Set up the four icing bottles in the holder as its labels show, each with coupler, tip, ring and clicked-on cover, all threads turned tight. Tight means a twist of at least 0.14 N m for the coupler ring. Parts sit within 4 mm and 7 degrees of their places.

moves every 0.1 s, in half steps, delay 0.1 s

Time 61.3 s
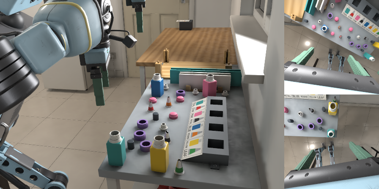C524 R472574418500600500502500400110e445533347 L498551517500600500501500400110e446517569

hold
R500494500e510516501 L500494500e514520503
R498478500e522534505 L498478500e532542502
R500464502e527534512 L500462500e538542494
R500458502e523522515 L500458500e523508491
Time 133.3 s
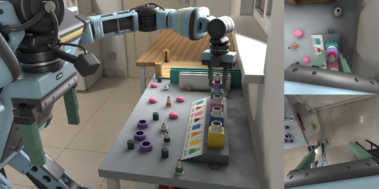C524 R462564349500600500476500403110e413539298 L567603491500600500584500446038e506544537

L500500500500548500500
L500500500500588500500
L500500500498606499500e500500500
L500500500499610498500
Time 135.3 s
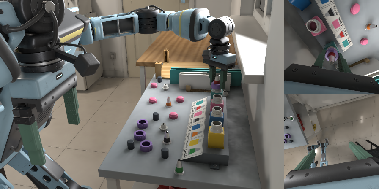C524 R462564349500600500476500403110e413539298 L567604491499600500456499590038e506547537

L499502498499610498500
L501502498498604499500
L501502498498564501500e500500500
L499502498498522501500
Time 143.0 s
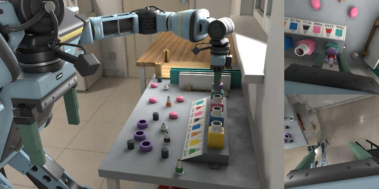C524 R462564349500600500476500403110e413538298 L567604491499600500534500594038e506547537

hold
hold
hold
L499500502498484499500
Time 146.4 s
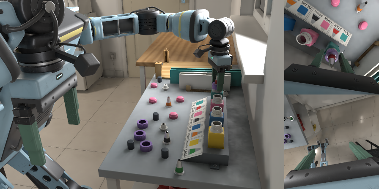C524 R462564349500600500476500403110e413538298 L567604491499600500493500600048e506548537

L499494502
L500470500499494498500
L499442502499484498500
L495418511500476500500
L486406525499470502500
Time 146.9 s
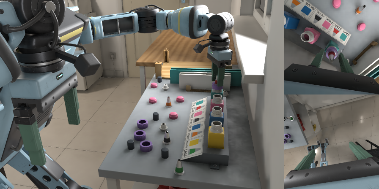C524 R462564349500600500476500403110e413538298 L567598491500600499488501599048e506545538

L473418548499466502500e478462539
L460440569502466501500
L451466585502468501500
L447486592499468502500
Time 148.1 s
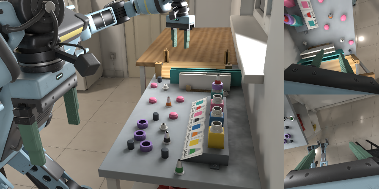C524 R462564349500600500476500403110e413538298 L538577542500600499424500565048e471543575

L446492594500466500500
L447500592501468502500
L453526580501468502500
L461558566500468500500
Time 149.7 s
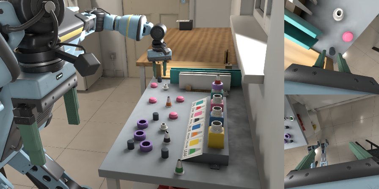C524 R462564349500600500476500403110e413538298 L518621575499600500401499489036e444550584

L499510498
L497522497e498508499
L497526497
L500524500
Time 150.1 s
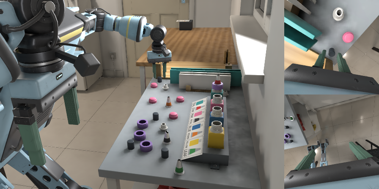C524 R462564349500600500476500403110e413538298 L518624574499600500401499489036e444551584

L500518500
L500510500
L500504500
hold
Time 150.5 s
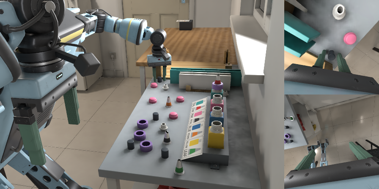C524 R462564349500600500476500403110e413539298 L518627574499600500401499489036e445551584

hold
L500500500501500498477
hold
hold
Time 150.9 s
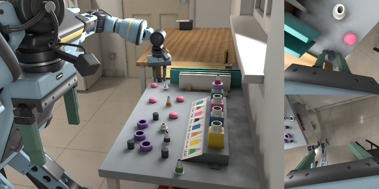C524 R462564349500600500476500403110e413539298 L518628574500600500401500489030e445551584

hold
L500496500
L501472498500492500500
L503444497500484500500
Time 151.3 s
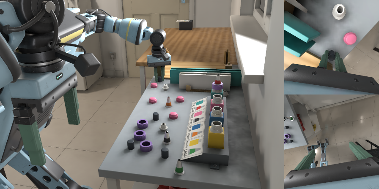C524 R462564349500600500476500403110e413539298 L518627574500600500401500488021e445551584

L509420486499476502490
L517408472498470501500
L527412454499468502500
L536422438500470500500
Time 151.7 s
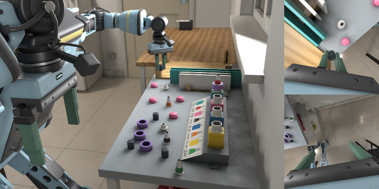C524 R462564349500600500476500403110e413539298 L520609570500600499405500469021e444550584

L544438426500470500500
L549454417499468502500e571484480
L554468412499468502500e579480474
Re496496501 L555476408500468500500e579478468
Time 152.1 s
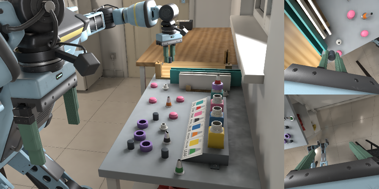C524 R462563349501600500476500403110e413538298 L530596553499600500415499447021e457548581

L553482408500468500500e581482462
L553482408500468500500e580484458
L553484408500468500500e578484451
L555482408498468499500e575482446
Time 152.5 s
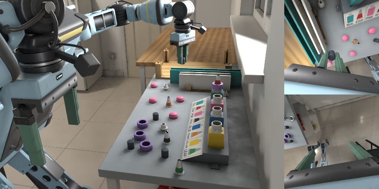C524 R462564349500600500476500403110e413538297 L542592533499600500430499429021e474544573

L556482406498468499500e571480438
L554482406501468498500e567482433
L554484406501468498500e566482426
L553486408500468500500e562484421
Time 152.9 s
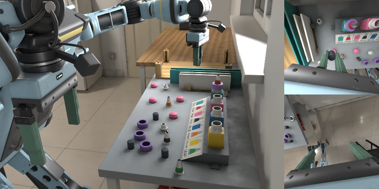C524 R462564349500600500476500403110e413538298 L554588512500600500449500414021e491540559

L555488410500470500500
L549496417500472500500
L536506438498478499500
L521512465499486498500
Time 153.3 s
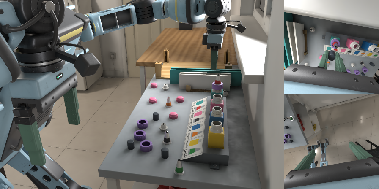C524 R462564349500600500476500403110e413538298 L565586493499600500470499405021e503537541

L510510486
L503504497500498500500
L500500500
hold
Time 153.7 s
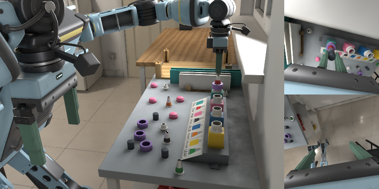C524 R462564349500600500476500403110e413538298 L567588491500600499474499403021e506538536

hold
L497502503
L496504507
L498510506
L499514502
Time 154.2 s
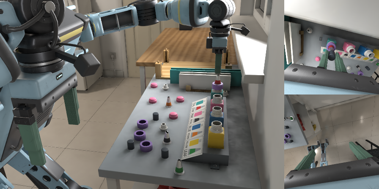C524 R462564349500600500476500403110e413538298 L567589491500600499474499403021e505538537

L501518498
L501522498
L500522500
L500520500
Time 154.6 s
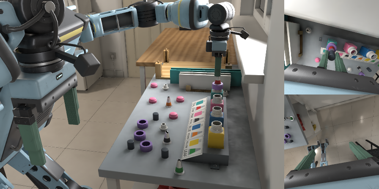C524 R462564349500600500476500403110e413538298 L567592491499600499474499403021e506540537

L500518500
L498520499
L498522499
L498528501e502504499
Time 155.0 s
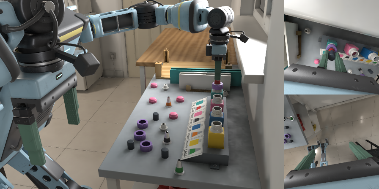C524 R462564349501600500476500403110e413538298 L567595491500600499474499403021e506541537

L498530501
hold
hold
hold
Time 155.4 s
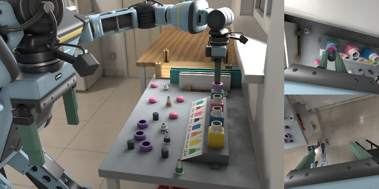C524 R462564349501600500476500403110e413538298 L567596491501600499474499403021e506541538

L500510500502500501511
L500500500500500500500
L502478499
L500462500500500500500
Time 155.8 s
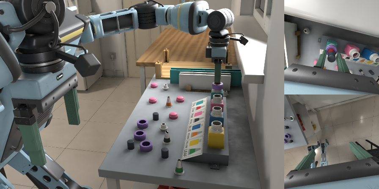C524 R463564349500600500476500403110e413538298 L567596491500600499474499403032e506541538

L501460498
L502466499499500502500
L502480499
L502492501
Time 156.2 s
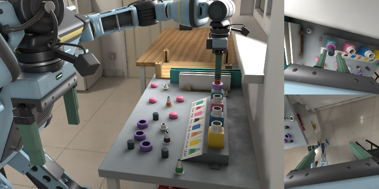C524 R462564349500600500476500403110e413538298 L567588491500600499474499403032e506538537

hold
hold
L500502500502500501475
hold
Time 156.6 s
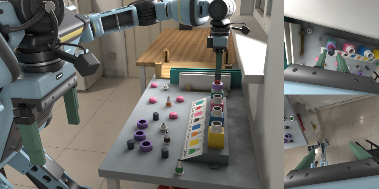C524 R462564349500600500476500403110e413538298 L568588491500600499474499403032e506538536

L500500500500500500500
hold
L500502500
L500506500
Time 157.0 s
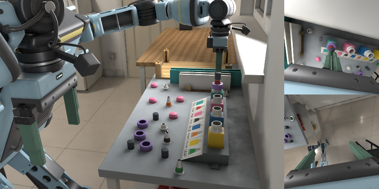C524 R462564349500600500476500403110e413538298 L568588491500600500474500403004e506538536

L500512500
L500516500
L500518500
L500524500
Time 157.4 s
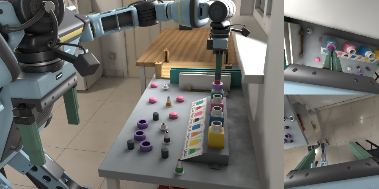C524 R462564349501600500476500403110e413538298 L568590491500600499474499403004e506539536

L500530500
L500534500
L500538500
L500538500
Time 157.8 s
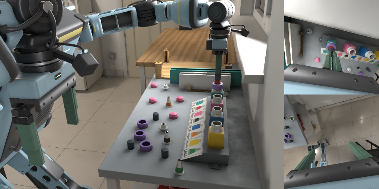C524 R462564349501600500476500403110e413538298 L568590491501600499474500403004e506539537

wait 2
L500518500e500500500
L498498501e498488501
L488486505498508499500e490490518
L476482511497516495500
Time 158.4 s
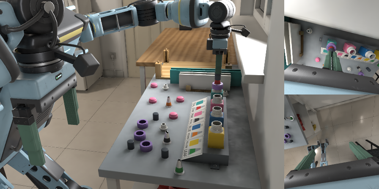C524 R462564349500600500476500403110e413538298 L567590491500600500474500403004e506538536

L469500534496524493500
L475526553497530491532
L501550559495532490500
L529562555495532490500
